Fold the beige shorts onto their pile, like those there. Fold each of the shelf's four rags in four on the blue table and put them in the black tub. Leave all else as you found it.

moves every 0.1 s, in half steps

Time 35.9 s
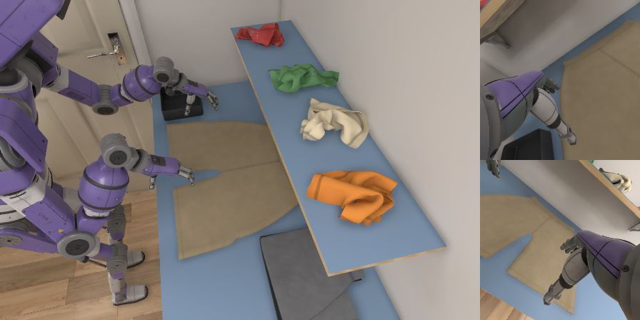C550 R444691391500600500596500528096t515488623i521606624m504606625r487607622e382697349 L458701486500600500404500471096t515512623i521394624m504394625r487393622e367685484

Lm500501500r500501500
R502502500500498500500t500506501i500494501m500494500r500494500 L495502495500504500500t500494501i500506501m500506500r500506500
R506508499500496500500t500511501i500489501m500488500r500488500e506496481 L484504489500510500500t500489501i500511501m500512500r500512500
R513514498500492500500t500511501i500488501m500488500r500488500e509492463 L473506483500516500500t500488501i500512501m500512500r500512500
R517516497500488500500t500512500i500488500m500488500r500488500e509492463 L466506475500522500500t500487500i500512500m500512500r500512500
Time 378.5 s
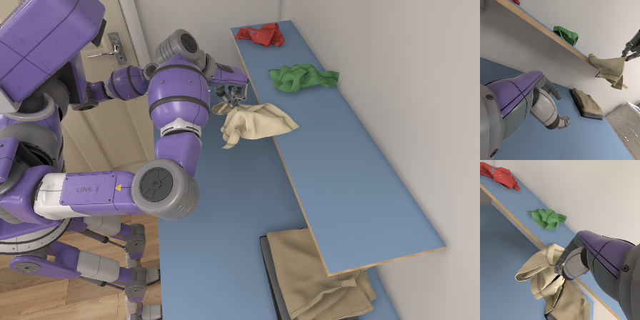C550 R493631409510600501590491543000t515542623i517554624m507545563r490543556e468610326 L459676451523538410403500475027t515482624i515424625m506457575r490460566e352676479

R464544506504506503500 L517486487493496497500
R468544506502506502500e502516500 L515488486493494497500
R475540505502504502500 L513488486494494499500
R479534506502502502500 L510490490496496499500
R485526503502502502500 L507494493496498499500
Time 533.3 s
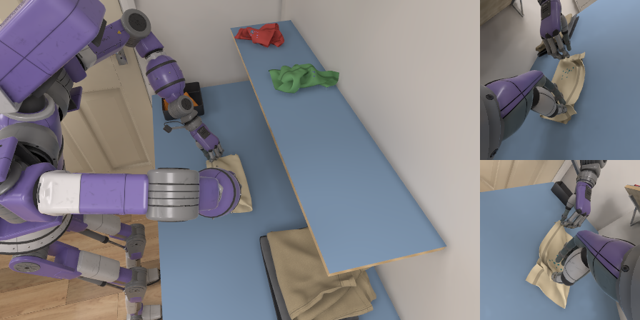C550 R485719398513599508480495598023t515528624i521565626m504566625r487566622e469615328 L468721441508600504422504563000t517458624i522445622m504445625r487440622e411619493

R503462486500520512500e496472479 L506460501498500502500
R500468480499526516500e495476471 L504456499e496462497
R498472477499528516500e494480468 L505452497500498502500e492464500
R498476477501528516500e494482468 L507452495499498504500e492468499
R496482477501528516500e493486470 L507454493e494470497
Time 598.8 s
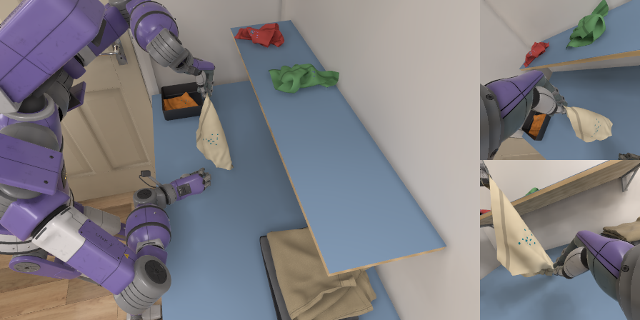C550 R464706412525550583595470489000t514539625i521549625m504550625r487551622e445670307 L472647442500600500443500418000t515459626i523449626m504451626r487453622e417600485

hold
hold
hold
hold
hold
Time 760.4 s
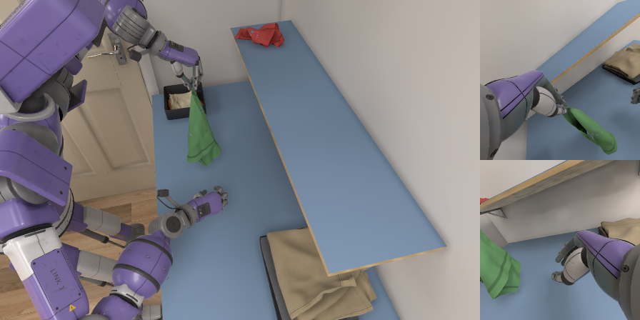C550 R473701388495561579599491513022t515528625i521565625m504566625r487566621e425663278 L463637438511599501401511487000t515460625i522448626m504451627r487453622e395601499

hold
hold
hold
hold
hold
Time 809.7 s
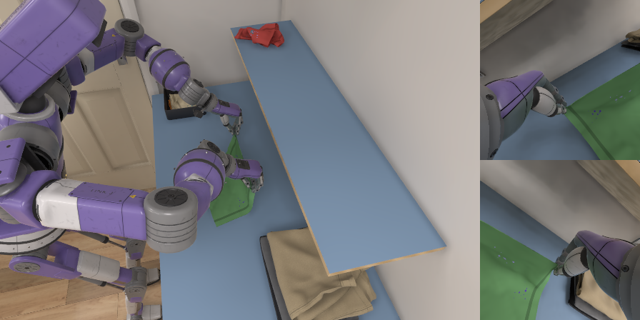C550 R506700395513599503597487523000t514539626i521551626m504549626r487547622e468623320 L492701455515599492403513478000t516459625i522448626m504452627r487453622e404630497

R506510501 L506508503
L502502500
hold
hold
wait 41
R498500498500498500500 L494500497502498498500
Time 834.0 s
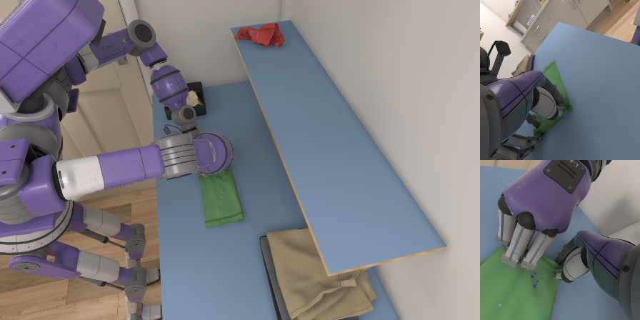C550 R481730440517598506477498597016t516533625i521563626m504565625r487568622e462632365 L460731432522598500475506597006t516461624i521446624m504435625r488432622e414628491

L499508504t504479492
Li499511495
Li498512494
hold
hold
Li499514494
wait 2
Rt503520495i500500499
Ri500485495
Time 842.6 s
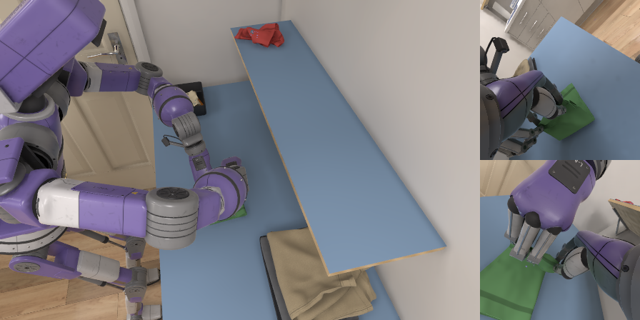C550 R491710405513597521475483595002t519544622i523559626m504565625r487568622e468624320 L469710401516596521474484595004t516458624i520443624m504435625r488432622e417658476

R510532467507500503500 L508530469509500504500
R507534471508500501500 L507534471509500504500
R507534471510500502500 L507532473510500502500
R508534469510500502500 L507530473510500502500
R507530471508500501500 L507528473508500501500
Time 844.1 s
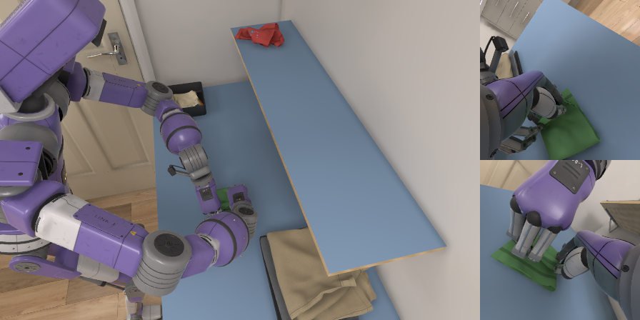C550 R495725392510593534476469592002t519544622i523559626m504565625r487568622e461644308 L472724388512593535475469592004t516458624i520444624m504435625r488432622e426664458

R502508490502500502500 L501506492502500500500
R502508490504500501500 L502508490504500501500
R504510489504500501500 L502510488504500501500
R503512486504500501500 L503510486504500501500
R502510488504500501500 L502510488504500501500
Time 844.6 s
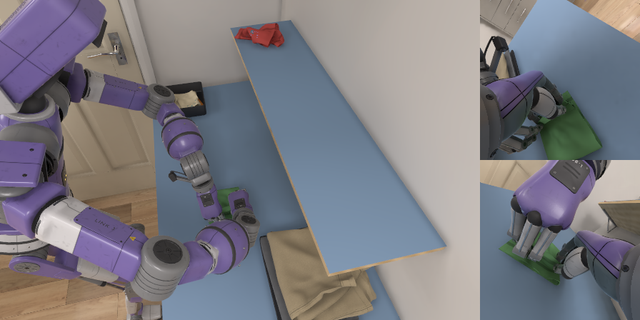C550 R495727389509592537476466591002t519544622i523559626m504565625r487568622e460647307 L473726385511592538475466591004t516458624i520444624m504435625r488432622e428664454

R504510491 L502510488
R503508493502500500500 L501508492502500500500
R501506494 L501506494
hold
hold
hold
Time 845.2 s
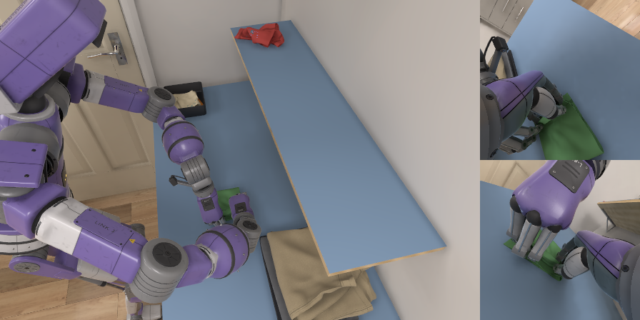C550 R496729388509592538477464590002t519544622i523559626m504565625r487568622e459649307 L473728384511591539475465590004t516458624i520444624m504435625r488432622e429665451

Lt500514501i501500502
Lt499522501
Lt499523501
Lt497524500i500499500
hold
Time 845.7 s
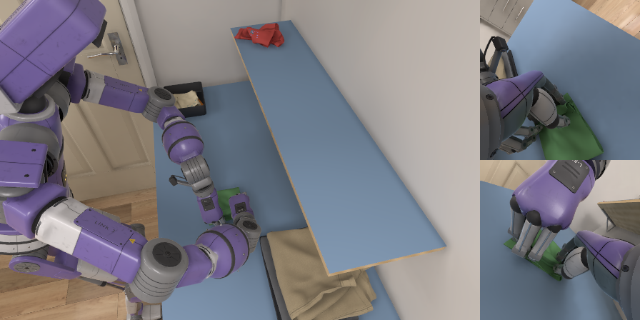C550 R496729388509592538476464590002t519544622i523559626m504565625r487568622e459649307 L473728384511591539475465590032t514486625i521444625m504435625r488432622e429665451

hold
hold
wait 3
Rt498497502i498504500m500508500r500509500
Ri497508500m500510500r501512500
Rm500511500r500512500
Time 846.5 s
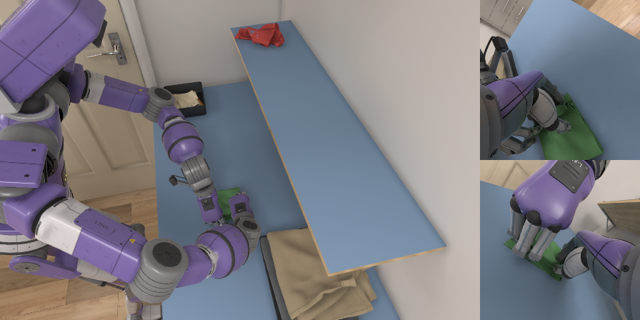C550 R496729388509592538476464590009t518542624i521562625m504571625r487576622e459649307 L473728384511591539475465590038t513492624i521443625m504435625r488432622e429665451

Ri499509500m500511500r500508500
Ri500510500m500509500
Ri500511500
Ri501512500
hold
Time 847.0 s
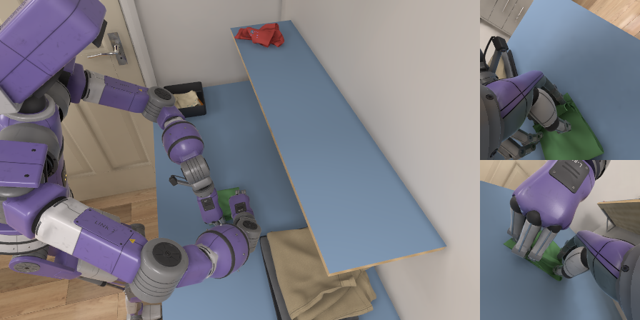C550 R496729388509592538476464590024t517541624i521578626m504583625r487583622e459649307 L473728384511591539475465590038t513492624i521443625m504435625r488432622e429665451

hold
Ri500502500
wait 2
R502494498t498493500i500494500m500494500r500494500 L500494498t502490500i500498500m500505500r500506500
R502488498i500489500m500489500r500489500 L500488498t502484500
R500482498i500488500m500488500r500488500 L502480498t502483500i500498500m500505500r500506500
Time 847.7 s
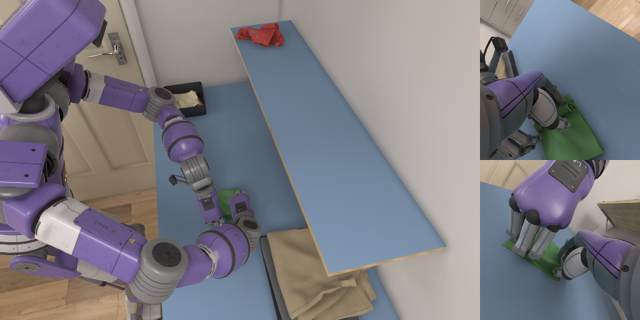C550 R496727387509592538476464590025t516537624i521577626m504577625r487578622e459648306 L473727383511591539475465590028t514484625i521442625m504439626r488437622e429664451

R498478498i500487500m500488500r500487500 L500476498t501485500r500503500
R500474498496500499500i500487500m500488500r500487500 L500474498496500499500t500492500i500501500r500503500
R500476502492500500500t500502499i500498499m500499499r500494500 L500476502492500499500t501490497i500508498m500505498r500508500
R497478514486500497500t501517494i499493497m500497498r500496499 L498482510484500497500t500498500i500499500m500500499r500500499
R494484523482500497500t499499500i500496500m500495500r500497499 L497486518480500496500t500496500i500501500m500501500r500501499
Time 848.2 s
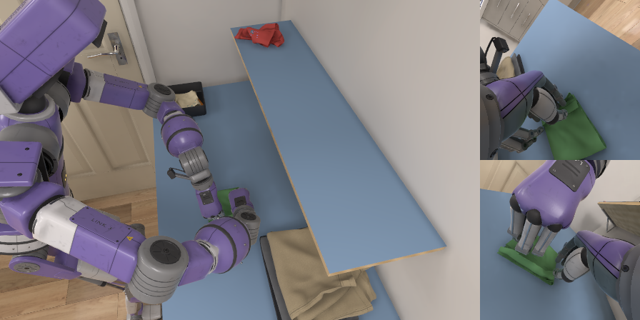C550 R496721388509594533476470592011t516539623i521564624m504566624r487563622e461641305 L474721384513594533475471592007t516467623i521445624m504443624r488444622e428663455

R491488529480500496500t500505498i500493499m500495500r500497500 L496490524480500496500t500489497i499504498m500502499r500503500
R491490529480500496500t502514493i500488496m500493498 L495492526478500496500t499499501i500498501m500498501r500498500
R492492531480500496500t500494502i500500501m500499501 L495496526478500496500t499501501i500496501r500497500e467500547
R492498531480500496500t500498501i500500501m500499500 L495500526480500496500m500497501
R490500533480500496500t500492503i500502501m500502501 L497502528480500496500
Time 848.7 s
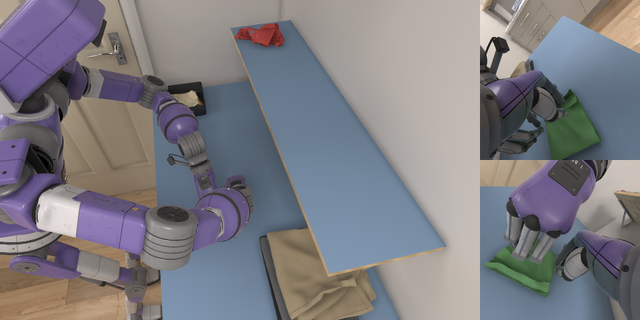C550 R493719396513598515476488596002t515541622i521557625m504559625r487560622e467629316 L473719390516598514474490596009t515465624i521441625m504441625r488441621e420664468

R488506530480500498500t500494502i500502500m500500501 L497506528480500496500
R491506529482498499500m500500501 L499506526480500496500
R493508525484500497500 L500508524482500499500
R494506519489500496500 L500508520486500497500
R495506513490500498500 L501506514492500499500
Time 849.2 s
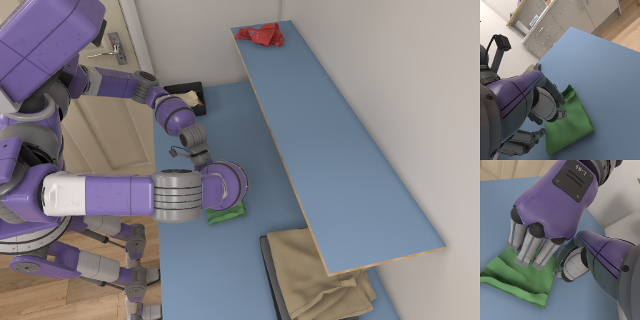C550 R491721402515599500475504597009t515535624i521559625m504559626r487560622e469621332 L472721396519598498474507596009t515465625i521441625m504441625r488440622e411665476

R497504507 L501502506496500499500
hold
L500500500
hold
hold
R503502496 L500502498500500502500
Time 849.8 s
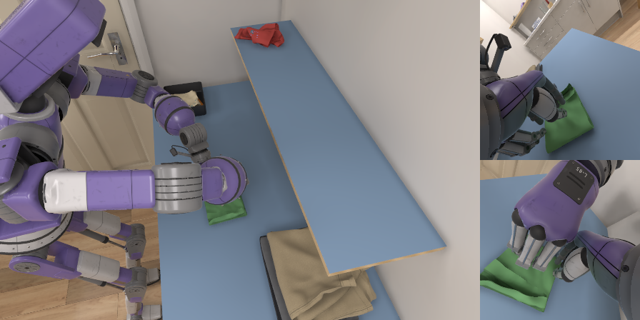C550 R491722403515599498475506597009t515535624i521559625m504559626r487560622e469620335 L472721397519598496474509596009t515465625i521441625m504441625r488440622e410665477

R503506493500500502500 L499506494499500504500
R506510489499500504500 L500510492497500506500
R508512489499500506500 L500512490495500505500
R506514489499500506500 L501514492495502505500
R506516489501500506500 L501518492495502507500
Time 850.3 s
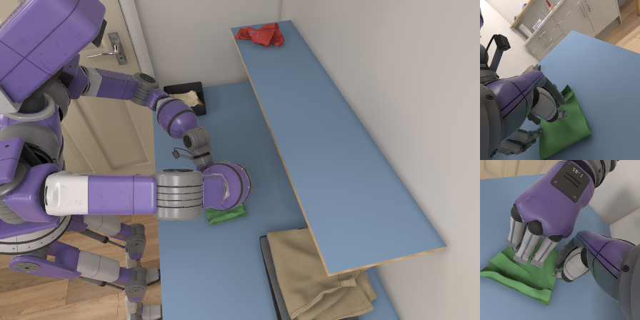C550 R492725400511599497475506597009t515535624i521559625m504559626r487560622e469623334 L472724394514599492474511596009t515465625i521441625m504441625r488440622e411666474

R504520491501500506500 L501522494495500507500
R503520496 L500522498497500507500
R502518500 L500520500e505502495
R502518500 L500520500e503502496
R500514500 L500514500
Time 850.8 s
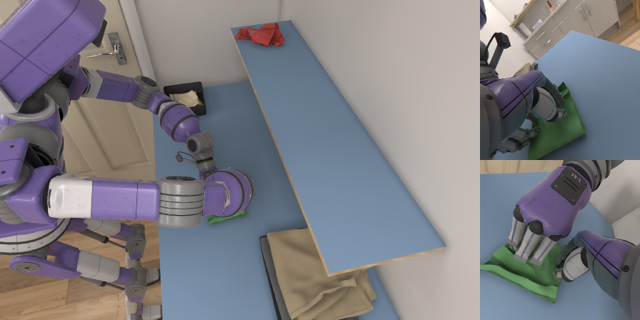C550 R493730399509600497475505597009t515535624i521559625m504559626r487560622e469629333 L472730394510599490474512596009t515465625i521441625m504441625r488440622e412668472

R500510500 L498512498
L500508500
Ri500500501 Lt501501500
Rt500499500i500501501
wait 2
Li500492500m500491500r500491500
Ri500502501 Li499490501r501488501
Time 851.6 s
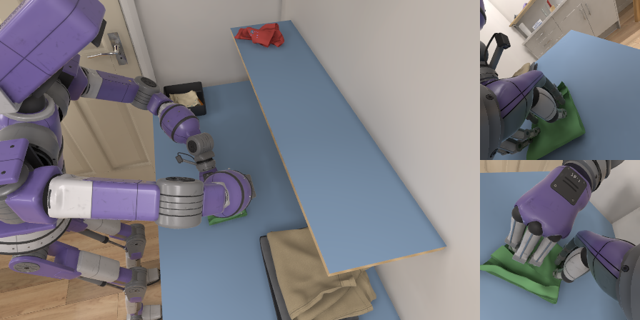C550 R493730399509600498475505597009t515534624i521558625m504559626r487560622e469630334 L472730394510599490474512596011t514465624i521439625m504439625r487438622e412668472

Li499483502m501486503r501483503
Li500483501m500484503r501483502
Ri500503501 Li500483500m500485502r500483501
Li500484499m500486500r500483500
Li500489500m500487500r499483499
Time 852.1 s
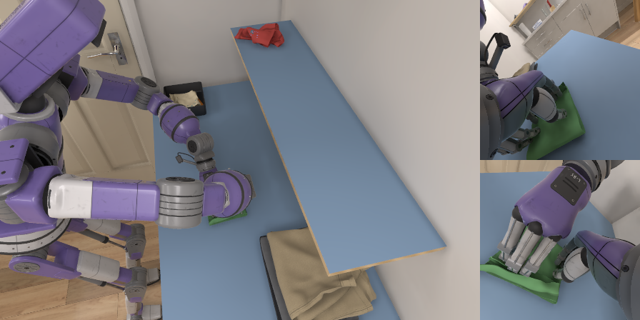C550 R493730399509600498475505597009t515534624i521558626m504559626r487560622e469630334 L472730394510599490474512596035t514465624i520414627m504416628r488411624e412668472

Li500493500m500487499r499486497
Li500495500m500487498
Ri501504500 Li500495499m500490497
Li500495499
Li500495499m500497499
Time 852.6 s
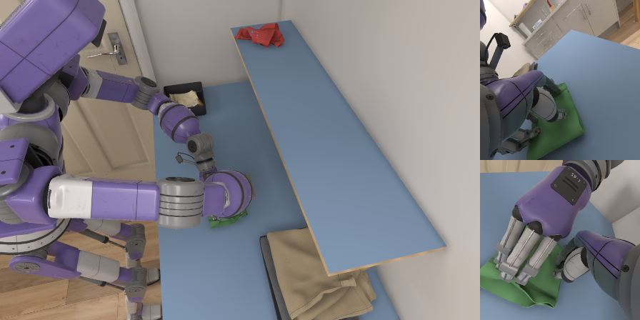C550 R493730399509600497475505597010t515534624i521559625m504559626r487560622e469630334 L472730394510599490474512596050t514465624i520403626m504399625r487397621e412668472

R500504500498500502500 Li500497500
Ri500503501
Li500498499
R498504500500500500500t498487500
Rt496473500
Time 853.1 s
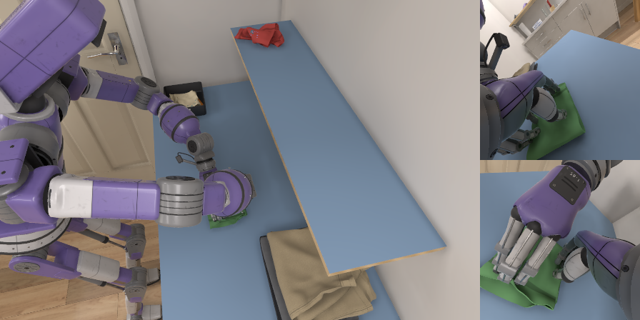C550 R493730399508600497475505597012t515532624i521559625m504559626r487560622e469630334 L472730394510599490474512596052t514465624i521399625m504398625r487397621e412668472

Rt494469501 Li500499500
Rt495476500 Lt501501500i500501501
Rt497483499
Rt498484497 Li501500500
hold
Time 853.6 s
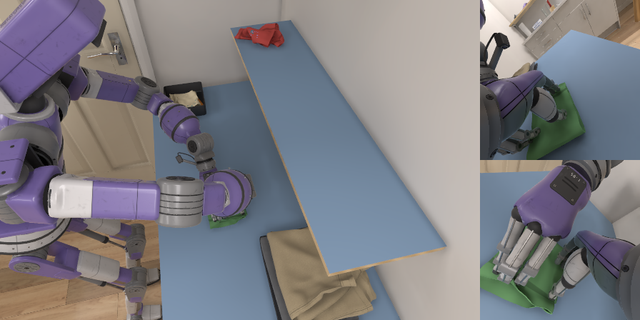C550 R493730399508600497475505597049t508494624i521559625m504559626r487560622e469630334 L472730394510599490474512596052t515466624i521399626m504398625r487397621e412668472

Rt499493498 Li500499500
hold
hold
Li501488495m500488498r499489498
Li501489496m500483496r498484495
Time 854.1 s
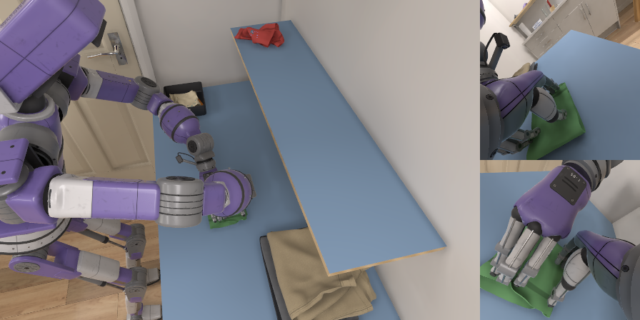C550 R493730399508600497475505597056t508488622i521559625m504559626r487560622e469630334 L472730394510599490474512596059t515466624i521391623m504391624r487391620e412668472

Li501489495m500485496r499485494
Li501491496m500490498r499488495
Lm500494499
Lm500494499
Lm500494499
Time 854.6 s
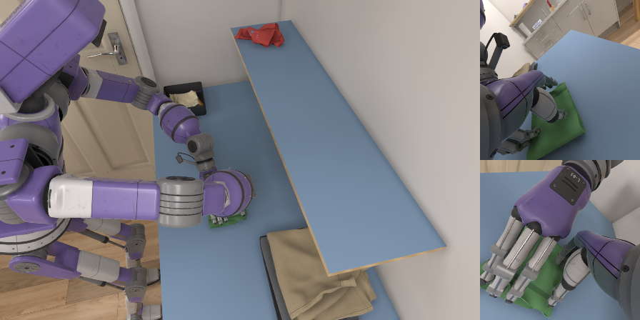C550 R493730399508600497475505597056t508487622i521559625m504559626r487560622e469630334 L472730394510599490474512596072t515465624i522382619m504375621r486375614e412668472

hold
hold
hold
R500488500 L498492500
R500474498e502480488 L498476500t501501501
R500466498 L502466502
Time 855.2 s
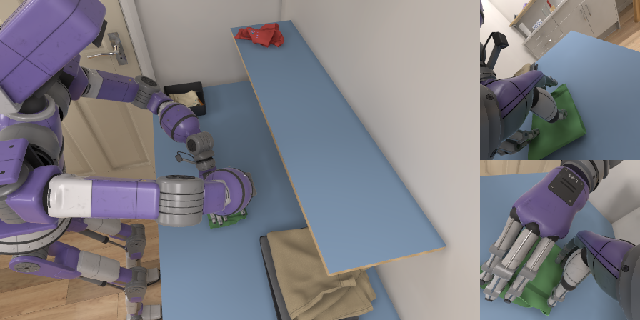C550 R493728399508600497475505597058t508487622i521562626m504559626r487560622e469628333 L472728394510599490474512596075t515466624i522382618m504371620r486375614e412668473

R498468500 L500466500
R500480502 L500480500
R500496500
L500500500
hold
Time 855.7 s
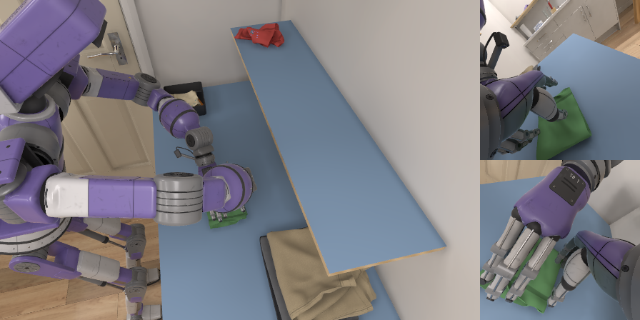C550 R493723399508600497475505597058t508487622i521562626m504559626r487560622e469624332 L472723394510599490474512596075t515466625i522381618m504371620r486375614e413666474

R500498498t507508503i500506500m500509500r500509500 Lt500514500i499514506m500525505r502520507
R503490484502504502500t507513503 L501498504i499521507m500531505r502526507
R508480467501506504500t506516502e498494459 L502498511i499521505m500528503r502525505
R512468447503510507500 L503496517500500502500i500511501r500515501
R510462435505512507500t501508500 L503498519502500502500i500506499m500511501r500513500
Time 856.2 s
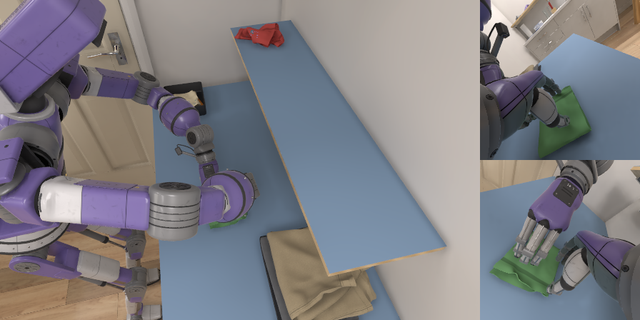C550 R494718391505600498481503598048t515504625i521568626m504568626r487569622e469622324 L473723396509599490474512596059t515480625i521407626m504405625r487406621e412665475

R510456423504516509500t500509500e482484409 L504498521502502502500i500507499m500512500r500513500
R509454418502520509500t500511500e474488401 L506498523501502504500i500510500m500512500r500513500
R503458419501526504500t500511500e467484404 L508500524503500505500i500510500m500512500r500512500
R498460422502532502500t500513500e460476409 L508500524503500505500i500511500m500511500r500505500
R490464421502536502500t500506499i500498499m500499499e453474412 L506502523i500505500m500505500r500505500
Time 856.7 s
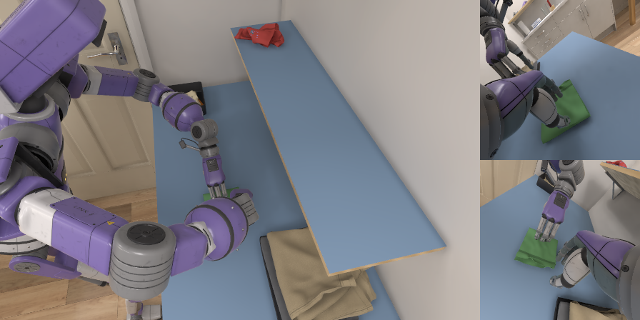C550 R495706369500600501505499600032t515520625i521568626m504568626r487569622e461617299 L474722403506600492474509596043t516480625i521422626m504424626r488423621e412663476

R486462420500536500500t501514497i499492498m500496499e445476412 L510500522502502502500i500505500m500504500
R481466419498536500500t500503499i499500500m501500500e435484411 L510502522503502505500t500498499
R477466418500536502500t500502500m500502500e430494416 L510500520t500492498i500505499m500503499
R474472424500532502500i500505501e423504421 L508504520502500502500t499501500i500502500m500500499
R472472432500530502500m500501500e423516431 L508502520502500502500
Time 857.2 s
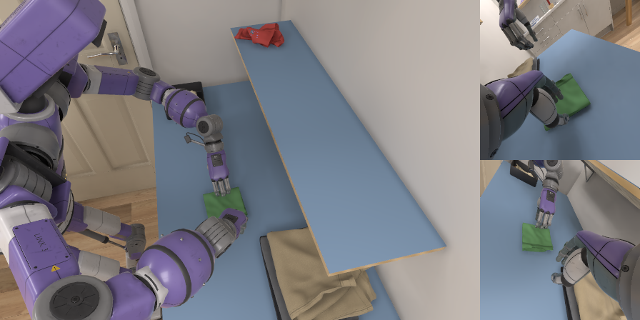C550 R489697348501600501536499593027t515526624i520568625m504568625r487569622e443614275 L477723409503600494475507597036t515477624i521426625m504426625r487425621e413662477

R478478445500524500500e433516447 L510500514502502502500i500499500m500499501
R481490460500518502500e450520464 L504506511
R492492478e471512480 L505500505502500500500
hold
R500500500498500500500
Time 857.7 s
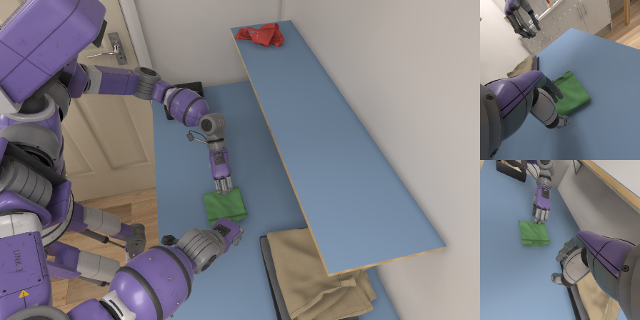C550 R486694340500600500546500589027t515526624i521568625m504568625r487569622e431618267 L478723410502600495476505597040t515481624i521426625m504426626r487425621e414662477

hold
R500500500500500500500
hold
hold
L500504500
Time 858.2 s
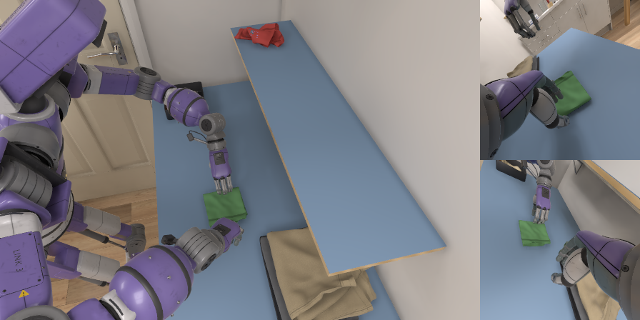C550 R486694340500600500546500589027t515526624i521568625m504568625r487569622e431618267 L478723410502600495476505597040t515481624i521426625m504426626r487425621e414662477

L500508500
L500512500
L500514500
L500518498
L500520498
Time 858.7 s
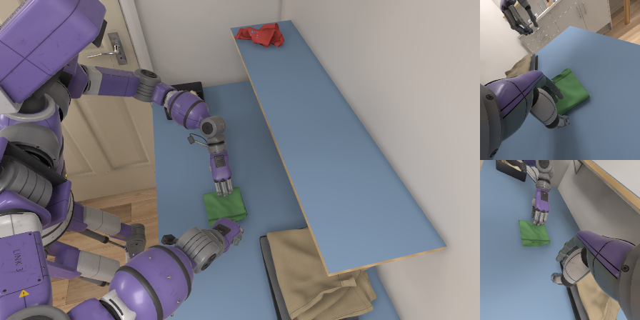C550 R486694340500600500546500589027t515526624i521568625m504568625r487569622e431618267 L478727410502600495476505597040t515481624i521426625m504426626r487425621e414663475

L500518498
L500516498
L500512500
L500510500
hold
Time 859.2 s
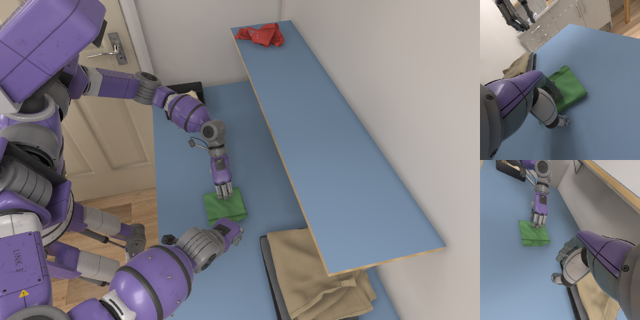C550 R486694340500600500546500589027t515526624i521568625m504568625r487569622e431618267 L478731410502600495476505597040t515481624i521426625m504426626r487425621e414665474

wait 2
Lt500494500i500505500m500506500r500505500
hold
Lm500506500r500505500
Lt500495500i500505500m500506500r500505500
Lt500496500m500506500r500505500
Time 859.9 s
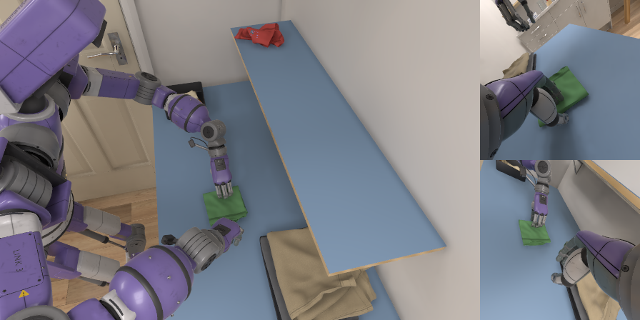C550 R486694340500600500546500589027t515526624i521568625m504568625r487569622e431618267 L478731410502600495476505597028t515475624i521431625m504432626r488431621e414665474

Lt500496500i500504500m500506500r500505500
Lt500496500i500505500m500506500r500505500
Lt500495500m500506500r500505500
Li500504500m500506500r500505500
Lt500495500i500505500m500506500r500505500
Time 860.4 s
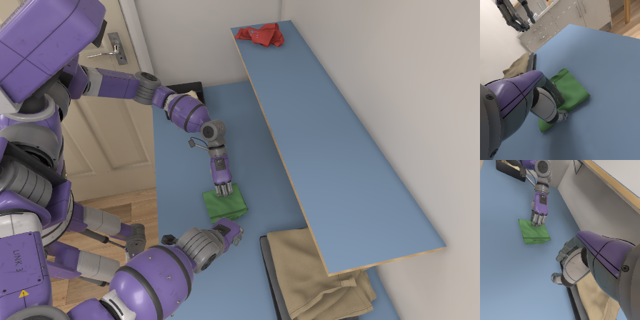C550 R486694340500600500546500589027t515526624i521568625m504568625r487569622e431618267 L478730410502600495476506597014t515468625i521438625m504441626r488439621e414665474

Lt500495500m500506499r500505500
Lt500495500i500505500m500506499r500505500
Lt500494500i500505500m500506500r500505500
Lt500493499i500505500m500505500r500505500
Lt500492499i500506499m500506499r500505500
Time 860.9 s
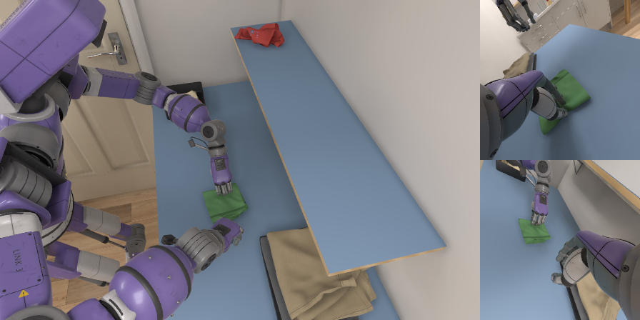C550 R486694340500600500546500589027t515526624i521568625m504568625r487569622e431618267 L478730410502600495476506597004t515465626i521444626m504447626r487447622e414665474

Lt500496499i500507499m500501499r500505500
Li500507499r500504500
Li500505499
Lt500493498i499502499m500502499
Lt501486496i499504498m501504499
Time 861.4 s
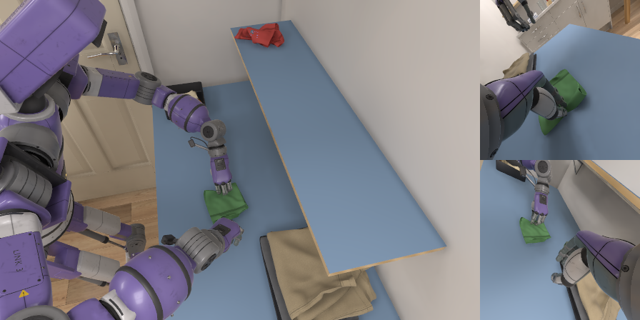C550 R486694340500600500546500589027t515526624i521568625m504568625r487569622e431618267 L478730410502600495476505597000t515463625i521450626m504448625r487452622e414665474

Lt502480493i499508496m501506498
Lt502480493i499510496
L500504498
L501504496
L501504494t502480493
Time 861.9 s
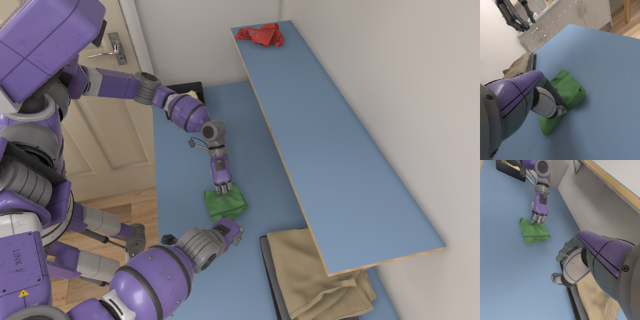C550 R486694340500600500546500589027t515526624i521568625m504568625r487569622e431618267 L478730410502600495476505597000t515461625i521448626m504450625r487453622e414665474

L501506494
L501506492t502480492
L501506492i499511495m500505497
L501506492
L501504494
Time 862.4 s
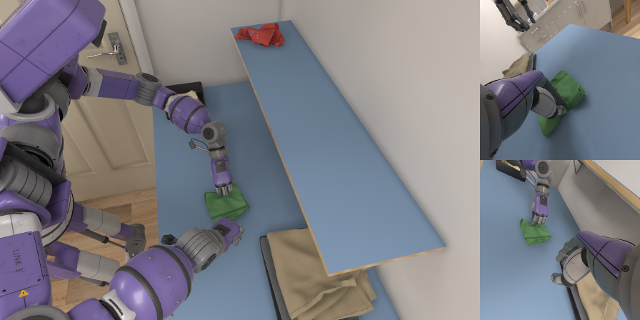C550 R486694340500600500546500589027t515526624i521568625m504568625r487569622e431618267 L478730408502600495476505597000t515461625i521448626m504450625r487453622e415665473

L501504494
L501504492
L501504492
L501504492
L501504494
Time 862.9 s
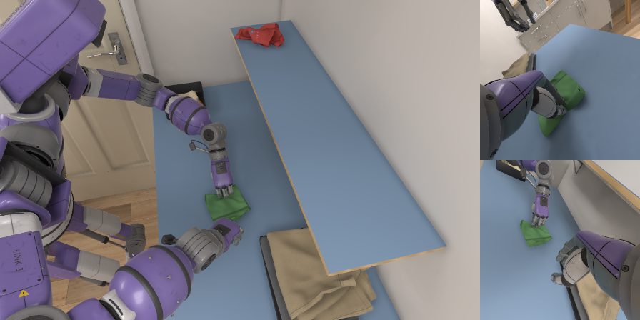C550 R486694340500600500546500589027t515526624i521568625m504568625r487569622e431618267 L479730406502600495476505597000t515460625i521448626m504450625r487453622e415665472

L501504494
hold
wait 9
L500500498
L500496498
L500494500
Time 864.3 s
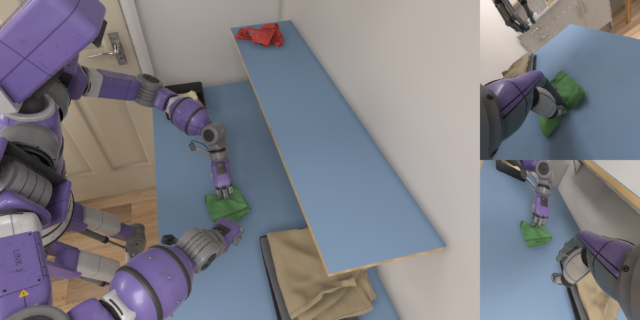C550 R486694340500600500546500589027t515526624i521568625m504568625r487569622e431618267 L479730406502600495476505597000t515460625i521448626m504450625r487453622e416665471

L500490500
L500486500
L500486500
L500488500
L502492500
